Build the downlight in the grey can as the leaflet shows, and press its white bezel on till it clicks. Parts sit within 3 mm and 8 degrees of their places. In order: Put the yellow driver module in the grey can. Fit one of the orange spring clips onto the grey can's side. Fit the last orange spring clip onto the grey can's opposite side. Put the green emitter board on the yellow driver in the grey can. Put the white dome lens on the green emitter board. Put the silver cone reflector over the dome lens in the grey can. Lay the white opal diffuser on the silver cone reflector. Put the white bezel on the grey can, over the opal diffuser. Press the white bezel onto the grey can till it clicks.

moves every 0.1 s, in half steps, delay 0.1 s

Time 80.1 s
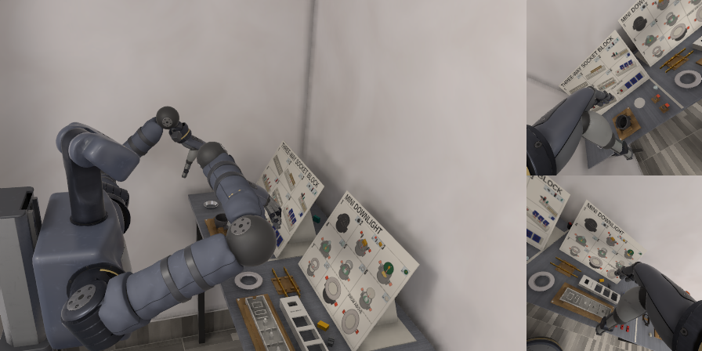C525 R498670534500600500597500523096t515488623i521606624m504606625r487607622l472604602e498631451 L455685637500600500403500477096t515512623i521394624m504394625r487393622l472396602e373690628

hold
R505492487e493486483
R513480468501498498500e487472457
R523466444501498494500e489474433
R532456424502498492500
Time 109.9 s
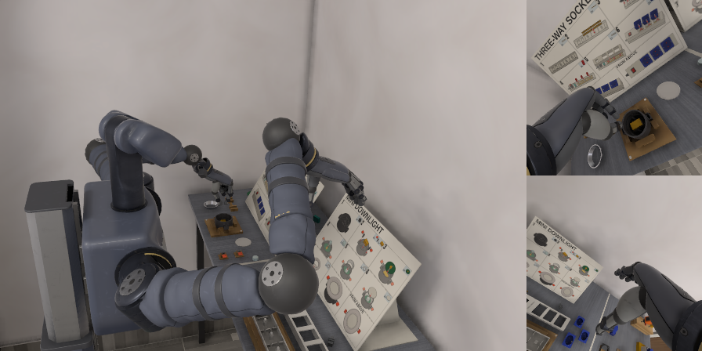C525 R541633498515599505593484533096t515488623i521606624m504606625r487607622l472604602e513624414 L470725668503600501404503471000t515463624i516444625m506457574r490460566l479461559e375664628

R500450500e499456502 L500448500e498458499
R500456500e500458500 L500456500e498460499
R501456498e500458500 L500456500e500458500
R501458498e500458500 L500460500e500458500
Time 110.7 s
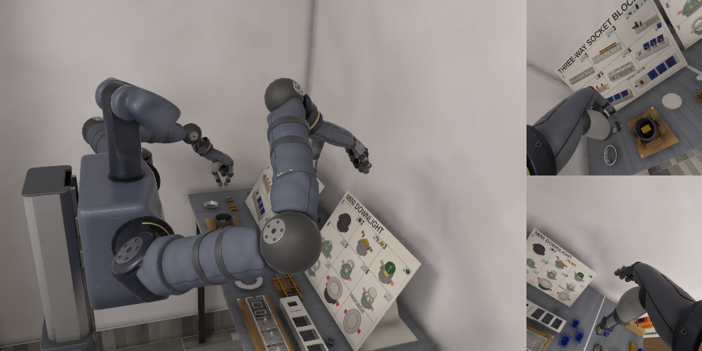C525 R541613498515599505593484533096t515488623i521606624m504606625r487607622l472604602e513605414 L470705668503600501405503471000t515463624i516444625m506457574r490460566l479461559e375646628

R500460500e500458500 L500460500e500458500
R500458500e500458500 L500458500e500458500
R498458499e500460500 L500460500e500458500
R498460499e500462500 L501460498e500460500
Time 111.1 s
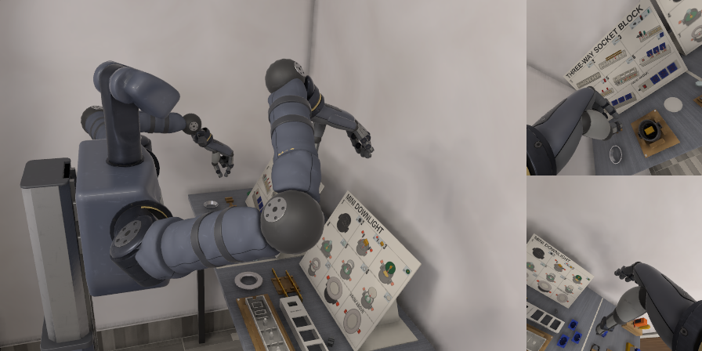C525 R541605498515599505593484533096t515488623i521606624m504606625r487607622l472604602e513599414 L471698668503600501405503471000t515463624i516444625m506457574r490460566l479461559e375639628

R500464500e501462498 L500462500e500462500
R501458498e500458500 L500458500e500458500
R501456498e500458500 L500456500e498456499
R500458500e500458500 L499458497e500458500
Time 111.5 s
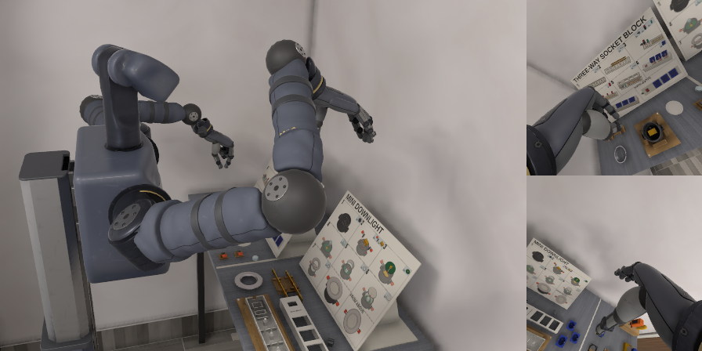C525 R541597498515599505593484533096t515488623i521606624m504606625r487607622l472604602e513590414 L471689668503600501404503471000t515463624i516444625m506457574r490460566l479461559e375630628

R500460500e500458500 L498458499e500458500
R500460500e500458500 L500460500e500458500
R500460500e500458500 L500460500e500458500
R500458500e500458500 L500458500e500458500
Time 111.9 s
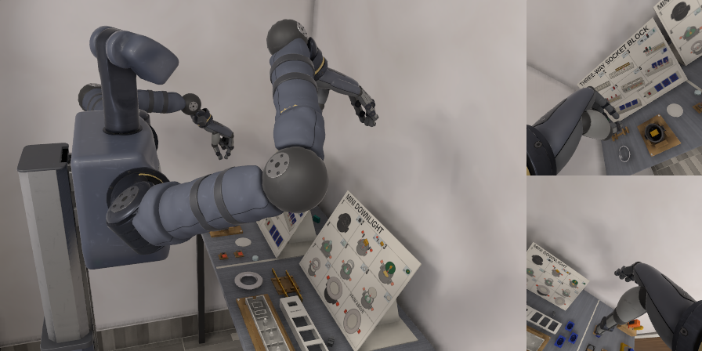C525 R541588498515599505593484533096t515488623i521606624m504606625r487607622l472604602e513581414 L470680668503600501404503471000t515463624i516444625m506457574r490460566l479461559e375621628

R500460500e501460498 L500460500e500458500
R498466499e502462496 L500468500e502458501
R498478499e500470496 L500476500e502466501
R500488500 L500486500e500482500
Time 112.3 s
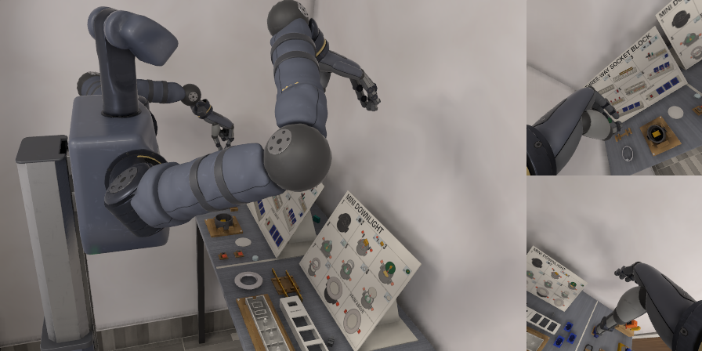C525 R541580498515599505593484534096t515488623i521606624m504606625r487607622l472604602e513571413 L470672668503600501405503471000t515463624i516444625m506457574r490460566l479461559e375610628

hold
hold
hold
hold
hold
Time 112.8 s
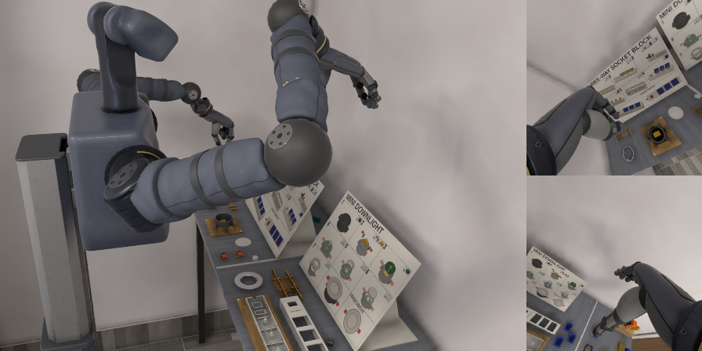C525 R541580498515599505593484534096t515488623i521606624m504606625r487607622l472604602e513570414 L470672668503600501404503471000t515463624i516444625m506457574r490460566l479461559e375610628

L510502478500504500500
L521504452500508500500
L533508427500512500500
L538510412500516500500
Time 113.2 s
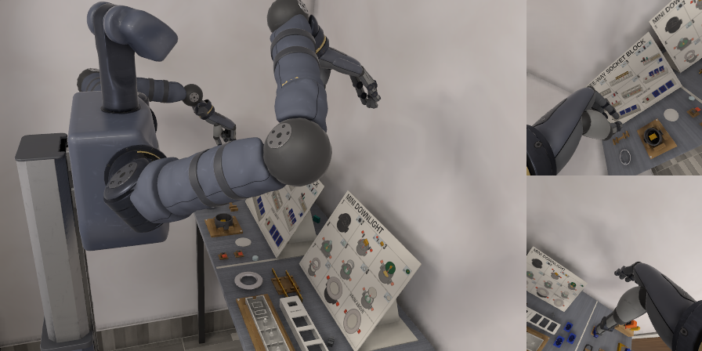C525 R541579498515599505593484534096t515488623i521606624m504606625r487607622l472604602e513570414 L473672661503600501403503474000t515463624i516444625m506457574r490460566l479461559e375610628

L543510403499518502500
L541510402499518502500
L541510402500518500500
L542512405500518500500e534506516
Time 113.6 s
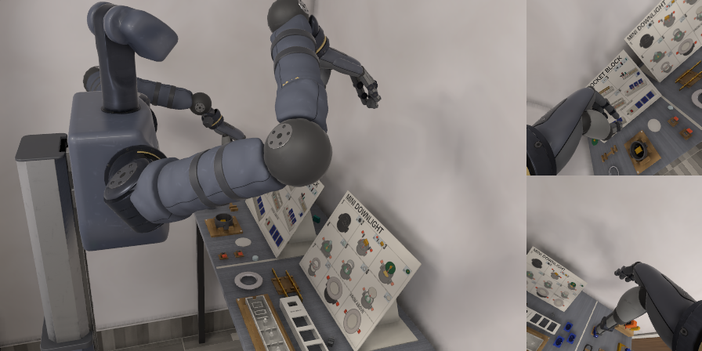C525 R541580498515599505593484533096t515488623i521606624m504606625r487607622l472604602e513570414 L482675641502600501401503487000t515463624i516444625m506457574r490460566l479461559e379608631

L543510403500518500500
L543510403499518502500
L543510403499518502500
R501500498 L540512404497516501500
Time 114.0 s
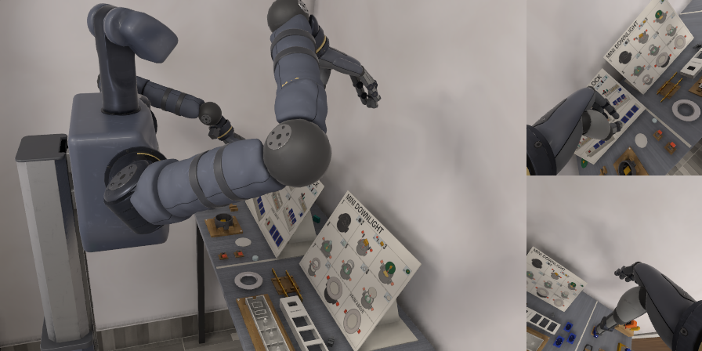C525 R541579498515599505593484533096t515488623i521606624m504606625r487607622l472604602e513571414 L492678618502600501400502502000t515463624i516444625m506457574r490460566l479461559e392610636

L540510404498516499500
L543510403500518500500e584504520
L543512403500518500500e595500517
L543510403500518500500
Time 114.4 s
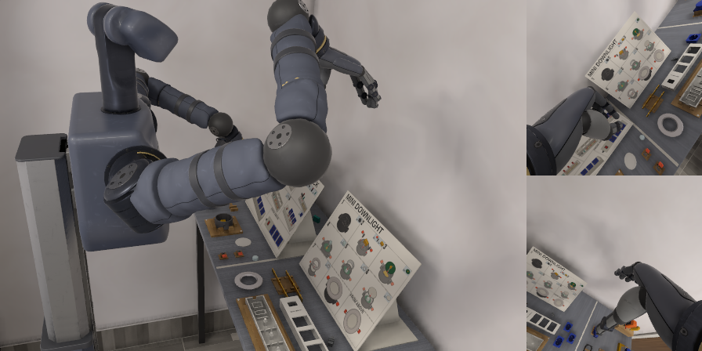C525 R541579498515599505593484534096t515488623i521606624m504606625r487607622l472604602e513570413 L501680597502600500401502514000t515463624i516444625m506457574r490460566l479461559e409611640

L542510405500518500500
L540510404500518500500
L540512404500518500500
L543512403500518500500e611512480
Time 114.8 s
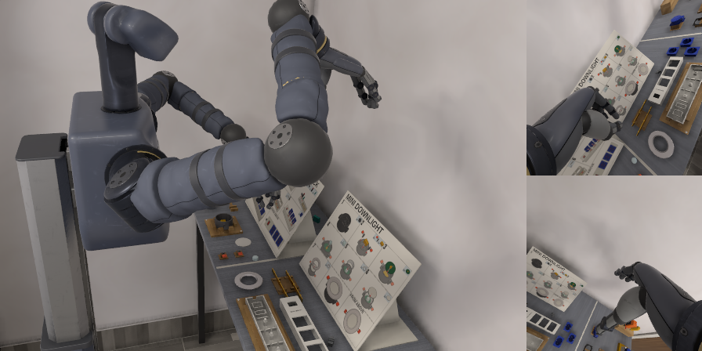C525 R541580498515599505593484533096t515488623i521606624m504606625r487607622l472604602e513570413 L509682579501600500403501526000t515463624i516444625m506457574r490460566l479461559e426613640

L543510403499516502500e610508473
L542510405499516502500
L542510405500518500500
L539510405500518500500
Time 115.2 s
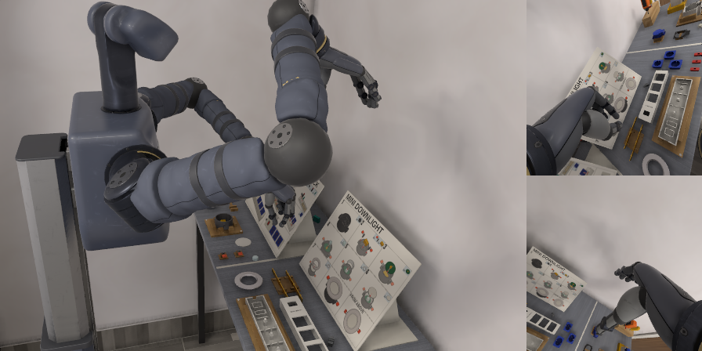C525 R541579498515599505593484533096t515488623i521606624m504606625r487607622l472604602e513570413 L519685556500600500408500539000t515463624i516444625m506457574r490460566l479461559e454616632

L534508420500514500500
L526506439500510500500e556508464
L515504463500506500500e535498478
L507502483499504497500
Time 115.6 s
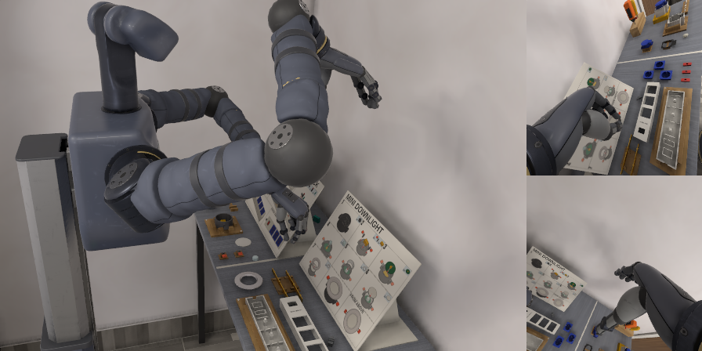C525 R541580497515599505593484533096t515488623i521606624m504606625r487607622l472604602e513570413 L525687542499600500412499547000t515463624i516444625m506457574r490460566l479461559e467618623

L503500495
hold
L500500500500500500500
hold
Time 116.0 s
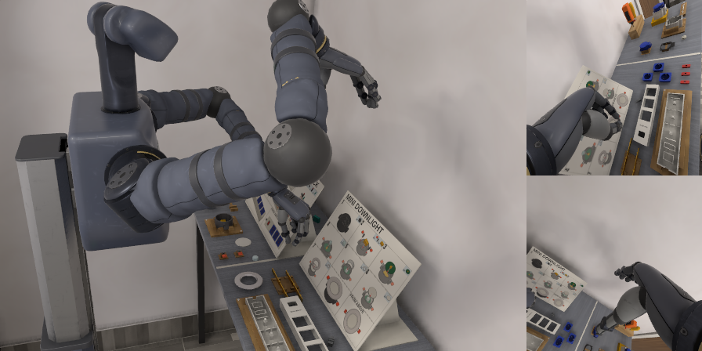C525 R541579498515599505593484533096t515488623i521606624m504606625r487607622l472604602e513570413 L525687541500600500412500548000t515463624i516444625m506457574r490460566l479461559e468619623

hold
B500500504
B500500512
L499498502 B500500522
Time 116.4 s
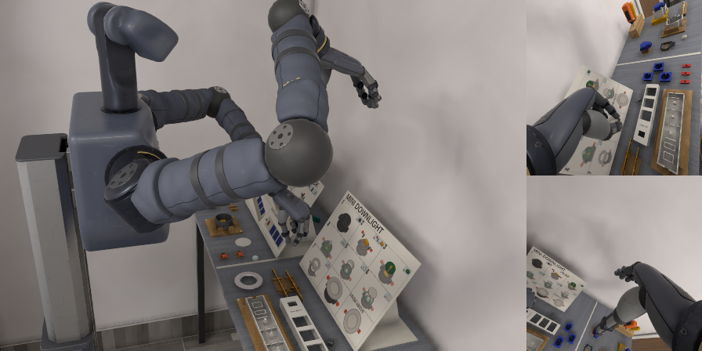C525 R541579498515599505593484534096t515488623i521606624m504606625r487607622l472604602e514570414 L525687542500600500412500547000t515463624i516444625m506457574r490460566l479461559e468619623

R498500504 L498498504 B500500530
B500500538
R498500504 L498500504 B500500546
B500500553
